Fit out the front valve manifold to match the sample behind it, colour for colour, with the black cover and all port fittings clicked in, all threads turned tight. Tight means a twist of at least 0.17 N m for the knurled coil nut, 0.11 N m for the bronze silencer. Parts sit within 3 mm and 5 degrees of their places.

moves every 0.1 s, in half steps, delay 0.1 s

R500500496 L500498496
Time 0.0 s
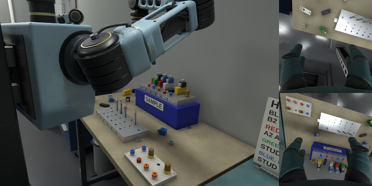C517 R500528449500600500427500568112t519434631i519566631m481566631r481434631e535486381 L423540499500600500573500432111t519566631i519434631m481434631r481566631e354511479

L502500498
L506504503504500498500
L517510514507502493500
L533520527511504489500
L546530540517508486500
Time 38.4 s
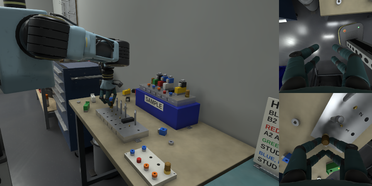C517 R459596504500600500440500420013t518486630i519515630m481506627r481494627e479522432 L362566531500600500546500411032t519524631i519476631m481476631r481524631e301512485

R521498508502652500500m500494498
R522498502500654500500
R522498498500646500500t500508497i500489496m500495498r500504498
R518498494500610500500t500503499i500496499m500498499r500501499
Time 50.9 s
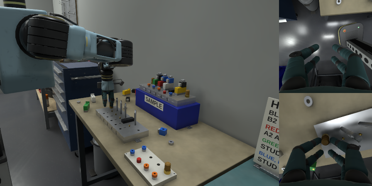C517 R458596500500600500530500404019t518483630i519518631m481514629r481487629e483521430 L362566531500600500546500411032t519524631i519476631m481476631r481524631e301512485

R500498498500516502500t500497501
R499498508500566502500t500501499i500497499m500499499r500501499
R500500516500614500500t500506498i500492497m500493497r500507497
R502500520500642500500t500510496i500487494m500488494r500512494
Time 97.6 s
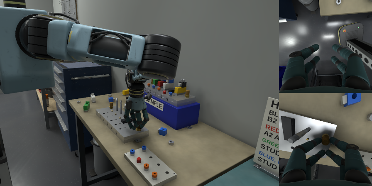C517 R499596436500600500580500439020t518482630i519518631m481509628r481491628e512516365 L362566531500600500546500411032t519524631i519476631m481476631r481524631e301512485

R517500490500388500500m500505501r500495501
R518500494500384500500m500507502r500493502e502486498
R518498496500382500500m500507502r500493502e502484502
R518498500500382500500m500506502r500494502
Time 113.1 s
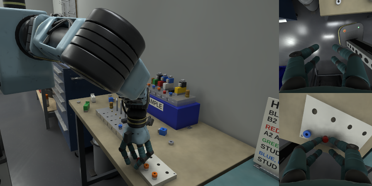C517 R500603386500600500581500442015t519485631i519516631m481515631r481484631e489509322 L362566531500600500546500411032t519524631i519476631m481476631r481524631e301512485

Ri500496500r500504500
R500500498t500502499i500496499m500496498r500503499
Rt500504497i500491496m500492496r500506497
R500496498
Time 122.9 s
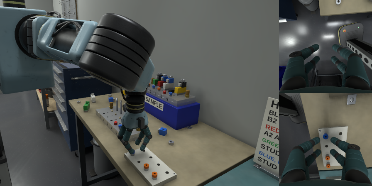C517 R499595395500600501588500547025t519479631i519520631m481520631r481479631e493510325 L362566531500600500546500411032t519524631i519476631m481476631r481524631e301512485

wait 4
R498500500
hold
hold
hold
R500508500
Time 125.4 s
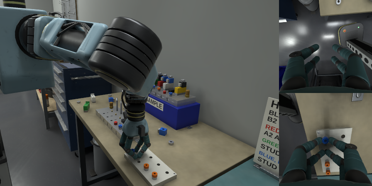C517 R499601396500600500588500547012t519486631i519514631m481507629r481492629e495511328 L362566531500600500546500411032t519524631i519476631m481476631r481524631e301512485

R488438523
R475434551
R463442578
R450462607e581492607
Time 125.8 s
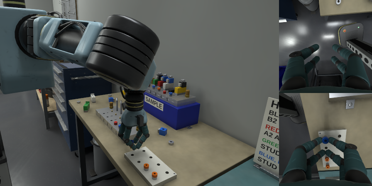C517 R497593399500600500588500547012t519486631i519514631m481507629r481493629e495510328 L362566531500600500546500411032t519524631i519476631m481476631r481524631e301512485

R440480628e589494646
R437492639e581494675
R432496643
R430498644
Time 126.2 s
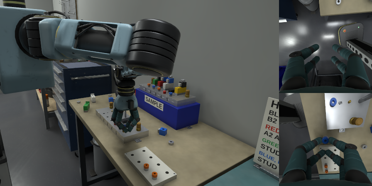C517 R487588422500600499588500547012t519486631i519514631m481507629r481493629e512509358 L362566531500600500546500411032t519524631i519476631m481476631r481524631e301512485

R428500644
R428508644
R429516642
R435528633
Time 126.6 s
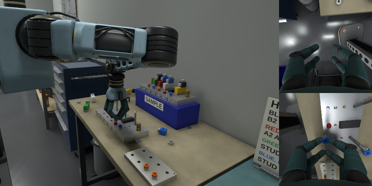C517 R475589446500600499588500547012t519486631i519514631m481507629r481493629e512513388 L362566531500600500546500411032t519524631i519476631m481476631r481524631e301512485

R443536616
R456534587
R472524559
R485514530
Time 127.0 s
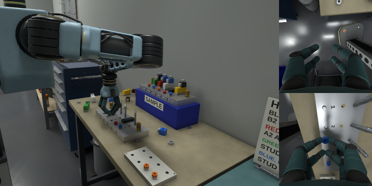C517 R466594465500600499588501547012t519486631i519514631m481507629r481493629e505518405 L362566532500600500546500411032t519524631i519476631m481476631r481524631e301512485

hold
R498502502
hold
hold
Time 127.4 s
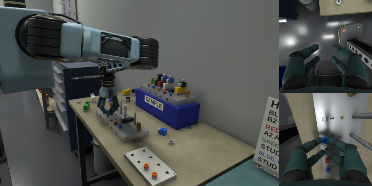C517 R465595468500600500588500547012t519486631i519514631m481507629r481493629e505518407 L362566531500600500546500411032t519524631i519476631m481476631r481524631e301512485

hold
R500502496502500500500
R500504496
R500506496
R500506498
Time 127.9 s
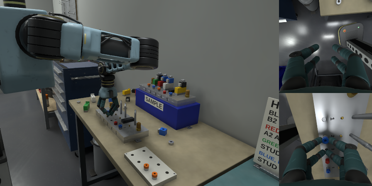C517 R464596468500600501588500547012t519486631i519514631m481507629r481493629e505519406 L362566531500600500546500411032t519524631i519476631m481476631r481524631e301512485

R500506498
R500506498
hold
hold
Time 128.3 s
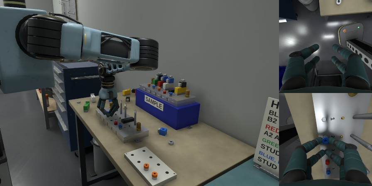C517 R464597468500600501588500547012t519486631i519514631m481507629r481493629e504519407 L362566531500600500546500411032t519524631i519476631m481476631r481524631e301512485

hold
hold
R500500498500500498500
Rt500511496i500481491m500489495r500510495
R500504498t500520491i500469482m500477486r500522487
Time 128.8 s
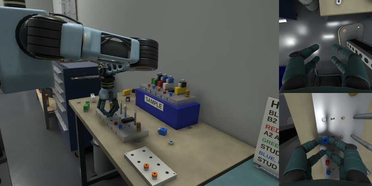C517 R464597468500600501588499547012t519486631i519514631m481507629r481493629e504519407 L362566531500600500546500411032t519524631i519476631m481476631r481524631e301512485

R502506496t500525486i500463474m500471479r500529479
R500510496
R500512496t500525486i500463474m500472479
R500514498t500524487i500462474
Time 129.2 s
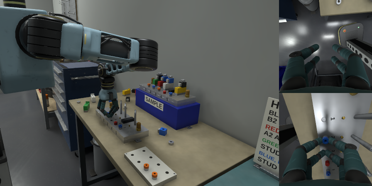C517 R464599468501600500588499547009t519488630i519513630m481504628r481494628e504520407 L362566531500600500546500411032t519524631i519476631m481476631r481524631e301512485

R500516498
R500520498
R502522498
hold
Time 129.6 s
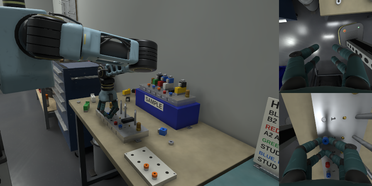C517 R464600468501600501588499547008t519488629i519513630m481504628r481494628e504520407 L362566531500600500546500411032t519524631i519476631m481476631r481524631e301512485

R502514498
R502506498
R502498498
R502492498
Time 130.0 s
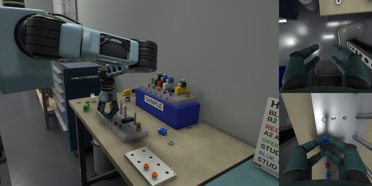C517 R464600468500600502588499547008t519488629i519513631m481504628r481494628e504520407 L362566531500600500546500411032t519524631i519476631m481476631r481524631e301512485

R500490500
hold
Rt500525486i500463475
R500494498
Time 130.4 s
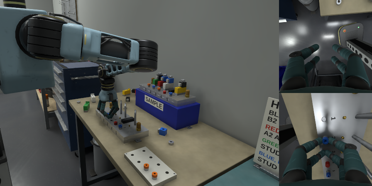C517 R464599468501600500588499547009t519488630i519513631m481504628r481494628e504520407 L362566531500600500546500411032t519524631i519476631m481476631r481524631e301512485

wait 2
Rt500519491i500470483m500478486r500522486
R500492500t500507497i500489496m500492496r500508496
Rt500499500i500501500m500501500r500499500
R502490498t500497500i500503500m500503500r500497500
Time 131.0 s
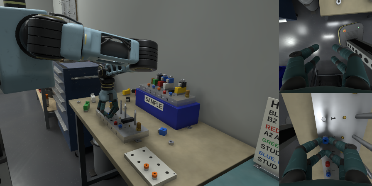C517 R464599468501600500588499547011t519487630i519514631m481505628r481494628e504520407 L362566531500600500546500411032t519524631i519476631m481476631r481524631e301512485

R505486487t500496500i500505500m500505500r500496500e509486489
R511478473500504500500t500499500i500501500m500505501r500496501e516482476
R523468448500508502500t500496500i500504499m500509501r500492501e527474451
R537460422500512502500i500503500m500509502r500492502
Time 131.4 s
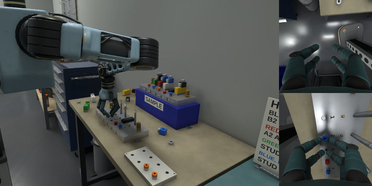C517 R465597467501600501588499547018t519483630i519517631m481509628r481490628e505518406 L362566531500600500546500411032t519524631i519476631m481476631r481524631e301512485

R550466395500516500500t500497501m500508502r500493502
R558478374500518500500r500495501
R563490363498520500500m500503501r500497501
R563498361498522500500r500498501
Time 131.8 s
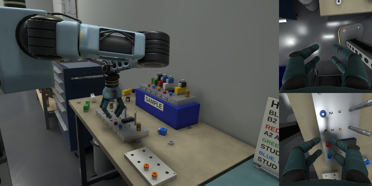C517 R473591452501600502592499539024t519480631i519520631m481518631r481482630e512513389 L362566531500600500546500411032t519524631i519476631m481476631r481524631e301512485

R565504361498522500500m500502500
R563506359498522500500r500499500
R563508359496522500500m500501500
R563510359496522500500
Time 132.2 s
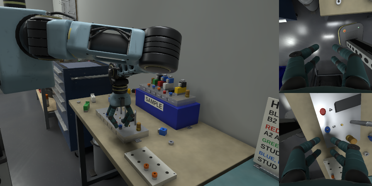C517 R485591426500600502596499526024t519480631i519520631m481521631r481480631e510511354 L362566531500600500546500411032t519524631i519476631m481476631r481524631e301512485

R565510359498522500500
R565510359498522500500
R565510359498522500500
R563510361498522500500
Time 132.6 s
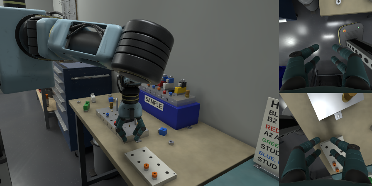C517 R497593403500600502599500514024t519480631i519520631m481521631r481480631e496510328 L362566531500600500546500411032t519524631i519476631m481476631r481524631e301512485

R565510361498522500500e391492410
R563508363498522500500e396496428
R558508374498520498500e408500445
R549508389496516498500
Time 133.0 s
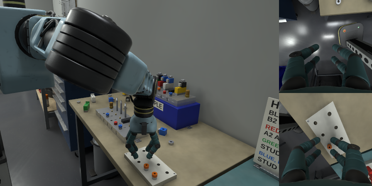C517 R508594381500600502600500501024t519480631i519520631m481521631r481480631e478509314 L362566531500600500546500411032t519524631i519476631m481476631r481524631e301512485

R538506416496512498500
R527504443498508500500
R513502469
hold
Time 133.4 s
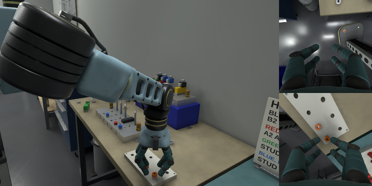C517 R514595367500600501600500494024t519480631i519520631m481521631r481480631e472508311 L362566531500600500546500411032t519524631i519476631m481476631r481524631e301512485

hold
hold
hold
R500508500
R500516500
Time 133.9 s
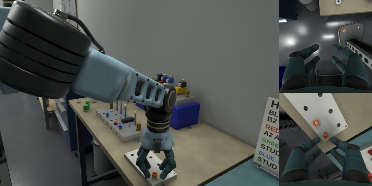C517 R514595366500600500600500494024t519480631i519520631m481521631r481480631e472508311 L362566531500600500546500411032t519524631i519476631m481476631r481524631e301512485

R500528500
R500534500
R500530502
R500524500t500506500i500495500m500495500r500505500
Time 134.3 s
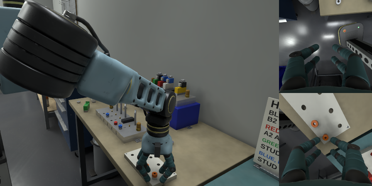C517 R514600366500600500600500494024t519480631i519520631m481521631r481480631e475508313 L362566531500600500546500411032t519524631i519476631m481476631r481524631e301512485

R500514500
R500508500t500506500i500495500m500495500
Rt500505500i500495500m500495500r500505500
Rt500501500i500498500m500495500r500505500
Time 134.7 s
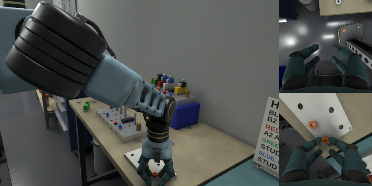C517 R515602366500600500600500494014t519485632i519516631m481516631r481484631e476508313 L362566531500600500546500411032t519524631i519476631m481476631r481524631e301512485

Rt500503499i500496499m500498499r500502499
Rt500506497i500491496m500495497r500505497
R500498498t500507497i500490496m500494497r500506497
R500494498t500507497i500490496m500494498
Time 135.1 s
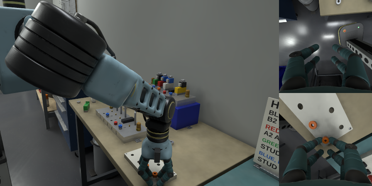C517 R514602366500600500600500494012t519487631i519514631m481511629r481489629e476508313 L362566531500600500546500411032t519524631i519476631m481476631r481524631e301512485

R500486500
R498476502t500506498
R495458509500502500500m500499500e481502492
R488440521500504500500e479504490
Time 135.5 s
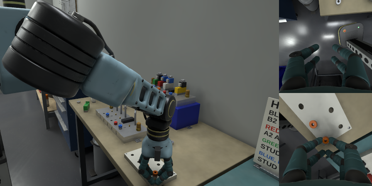C517 R515600366500600500600500494011t519487631i519514631m481507628r481492628e475508313 L362566531500600500546500411032t519524631i519476631m481476631r481524631e301512485

R476436545500506500500e492508497
R463442570500510500500
R449460599500514500500
R439478620500516500500
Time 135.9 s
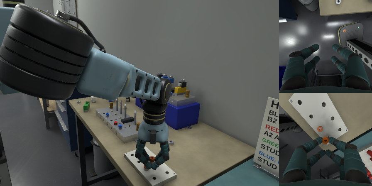C517 R510590375500600500599500489011t519487631i519514631m481507628r481492628e475509313 L362566531500600500546500411032t519524631i519476631m481476631r481524631e301512485

R433492633500516500500
R429498636500518502500
R427498638500518502500
R425498638502518502500e618502637
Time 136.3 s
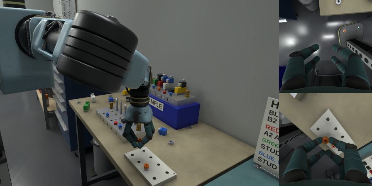C517 R501588394501600499598499481011t519487631i519514631m481507628r481492628e489509322 L362566531500600500546500411032t519524631i519476631m481476631r481524631e301512485

R425498640502518500500
R427500638502518500500
R427500638502518500500
R425500640502518502500
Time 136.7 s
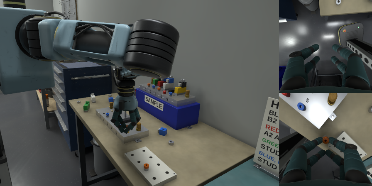C517 R487588420501600499595499469011t519487631i519514631m481507628r481492628e511510355 L362566531500600500546500411032t519524631i519476631m481476631r481524631e301512485

R425500640502518502500
R425506638504518502500e503516671
R432520625504516500500
R440534610504516500500
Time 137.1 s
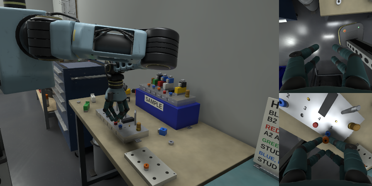C517 R475589443500600499591499460011t519487631i519514631m481507628r481492628e513513385 L362566531500600500546500411032t519524631i519476631m481476631r481524631e301512485

R456538583
R471534555504508502500
R485522528
hold
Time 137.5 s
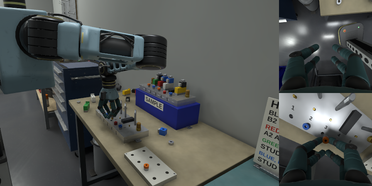C517 R467595457500600499589499454011t519487631i519514631m481507628r481492628e509518398 L362566532500600500546500411032t519524631i519476631m481476631r481524631e301512485

hold
hold
hold
hold
hold
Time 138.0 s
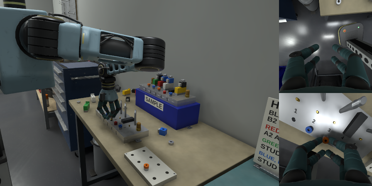C517 R467595458500600500588500453011t519487631i519514631m481507628r481492628e509518398 L362566531500600500546500411032t519524631i519476631m481476631r481524631e301512485

R502498496
hold
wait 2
R500502498500500498500
R498504496
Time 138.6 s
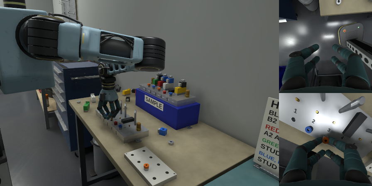C517 R467595458500600500588500453011t519487631i519514631m481507628r481492628e509518398 L362566531500600500546500411032t519524631i519476631m481476631r481524631e301512485

R498506496
R498506496
R500506498
R500506498
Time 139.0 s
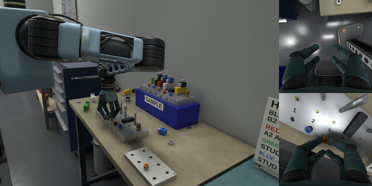C517 R467596458501600500588499453011t519487631i519514631m481507628r481492628e508518398 L362566531500600500546500411032t519524631i519476631m481476631r481524631e301512485

hold
hold
hold
R500504496t500508497i500486494m500496498r500505498
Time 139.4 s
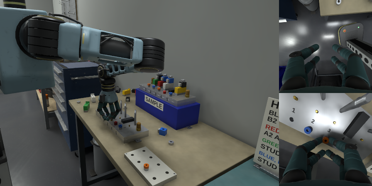C517 R467597458501600500588499453011t519487631i519514631m481507628r481492628e508519398 L362566531500600500546500411032t519524631i519476631m481476631r481524631e301512485

R500506496t500516493i500474486m500484491r500516491
R500508498t500525487i500463476m500473482r500527482
R500510498t500526486i500462474m500473480r500528481
R500514498
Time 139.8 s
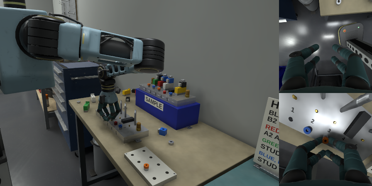C517 R467598458501600500588499453009t519488631i519513630m481505627r481495627e508519398 L362566531500600500546500411032t519524631i519476631m481476631r481524631e301512485

R500516496
R500518496
R500522496
R502522498
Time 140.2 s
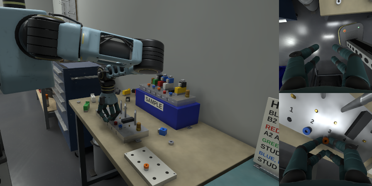C517 R466599458501600501588499453008t519488630i519513630m481505627r481495627e508520398 L362566531500600500546500411032t519524631i519476631m481476631r481524631e301512485

hold
R502510498
R502502496
R502496496
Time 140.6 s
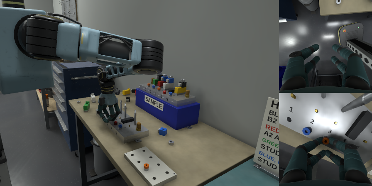C517 R466600458502600501588499453008t519489630i519513630m481505627r481495627e508520398 L362566531500600500546500411032t519524631i519476631m481476631r481524631e301512485

R502492496
R502492496
hold
Rt499526485i500463475
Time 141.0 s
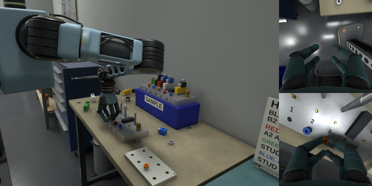C517 R466599458501600500589499454009t519488630i519513630m481505627r481495627e508520398 L362566532500600500546500411032t519524631i519476631m481476631r481524631e301512485

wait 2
R500494498t500514494i500479490m500485492r500515492
Rt501500500i500499500m500501500r500501500
R500492496t500498500i500502500m500502500r500498500
R502492496t500496500i500504500m500504500r500496500
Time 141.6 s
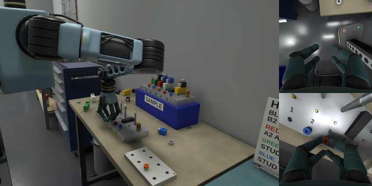C517 R466599458501600500588499453013t519486631i519515631m481507628r481494628e508519398 L362566531500600500546500411032t519524631i519476631m481476631r481524631e301512485

R503486492t500495500i500505500m500507501r500492501
R507478485t500498500i500502500m500505502r500495502
R516464462t500497500i500503500m500508502r500492502
R530458437m500507502r500493502
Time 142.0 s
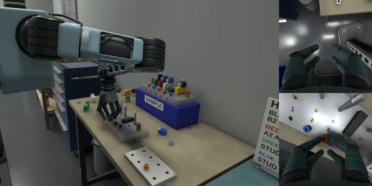C517 R468595456501600500588499453021t519482631i519519631m481513630r481487629e510518395 L362566531500600500546500411032t519524631i519476631m481476631r481524631e301512485

R545466403t500498500m500506501r500493501
R556480378m500504501
R565494361e508478338
R568502353m500502500e489478328
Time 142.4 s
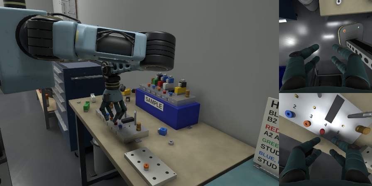C517 R477591438501600501589500453024t519480631i519520631m481519631r481480631e513513374 L362566531500600500546500411032t519524631i519476631m481476631r481524631e301512485

R568506351
R568510351m500501500
R568512351
R568512351
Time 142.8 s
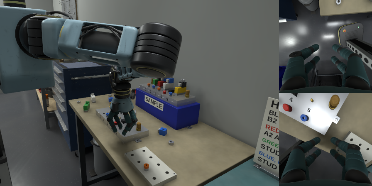C517 R489592414501600501589500453024t519480631i519520631m481520631r481480631e506511343 L362566531500600500546500411032t519524631i519476631m481476631r481524631e301512485

R568512351
R568512353498500500500e377494373
R563512361e382496401
R556510378
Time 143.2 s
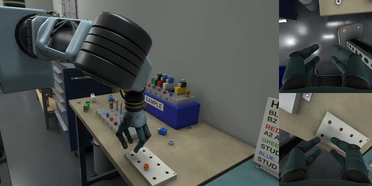C517 R500594390500600501589500453024t519480631i519520631m481520631r481480631e486510320 L362566531500600500546500411032t519524631i519476631m481476631r481524631e301512485

R541508406
R530506435
R517502464
hold
